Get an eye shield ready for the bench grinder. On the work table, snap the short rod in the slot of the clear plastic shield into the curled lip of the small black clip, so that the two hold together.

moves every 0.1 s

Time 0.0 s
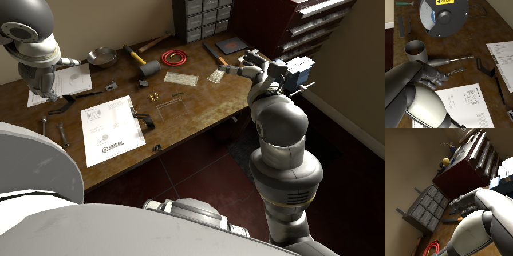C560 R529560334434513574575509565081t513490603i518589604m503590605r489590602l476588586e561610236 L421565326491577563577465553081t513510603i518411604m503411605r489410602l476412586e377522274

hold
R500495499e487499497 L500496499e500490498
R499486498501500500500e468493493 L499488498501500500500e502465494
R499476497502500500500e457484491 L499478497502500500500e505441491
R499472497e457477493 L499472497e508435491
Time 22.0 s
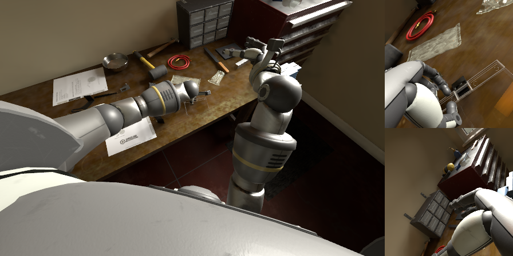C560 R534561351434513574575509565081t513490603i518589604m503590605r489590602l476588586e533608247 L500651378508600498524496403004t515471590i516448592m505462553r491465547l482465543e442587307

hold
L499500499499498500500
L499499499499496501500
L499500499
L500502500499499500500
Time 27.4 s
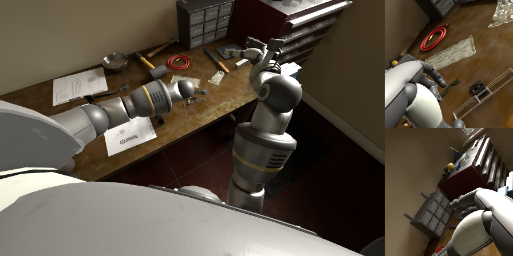C560 R534561351434513574575509566081t513490603i518589604m503590605r489590602l476588586e533608247 L495640376506599510519509402036t513494594i513427596m505464562r492466556l482467549e433586306

L483477492515509502500
L482478492515510501500
L482479492515510502500
L482479493515510502500
L484480494514509501500
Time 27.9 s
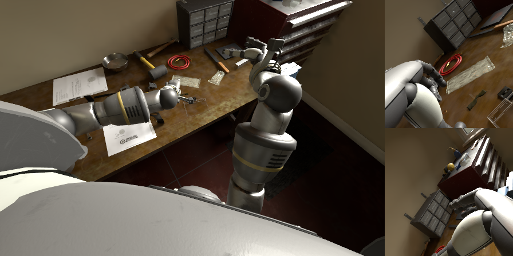C560 R534561351434513574575509566081t513490603i518589604m503590605r489590602l476588586e533608247 L485628373506593536500536407038t512496596i512426597m505464562r492466556l482467550e415582299

L485482494512508501500
L487485495510507501500
L489488496509506501500e483489494
L492490497507504501500
L494492498505503501500
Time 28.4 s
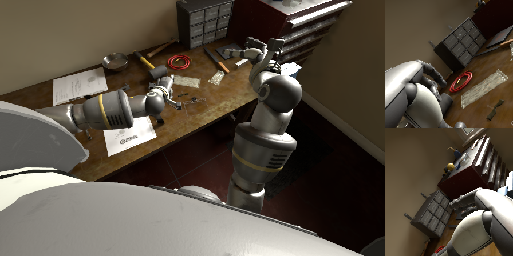C560 R534561351434513574575509565081t513490603i518589604m503590605r489590602l476588586e533608247 L480621371509586550490551415038t512496596i512426597m505464562r492466556l482467550e404577294

L496496499503502500500
hold
hold
hold
hold
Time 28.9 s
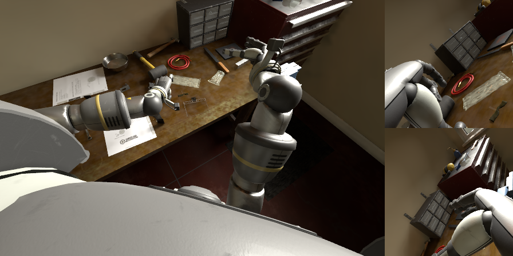C560 R534561351434513574575509565081t513490603i518589604m503590605r489590602l476588586e533608247 L479620371510585552489553416038t512496596i512426597m505464562r492466556l482467550e403576293

hold
hold
hold
hold
hold
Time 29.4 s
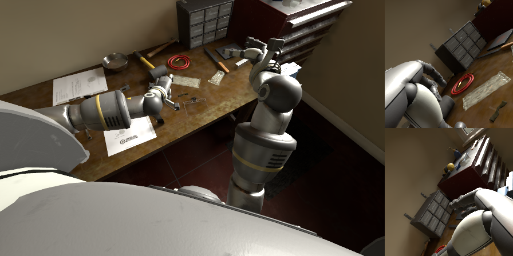C560 R534561351434513574575509565081t513490603i518589604m503590605r489590602l476588586e533608247 L479620371510585552489553416038t512496596i512426597m505464562r492466556l482467550e403576293

done
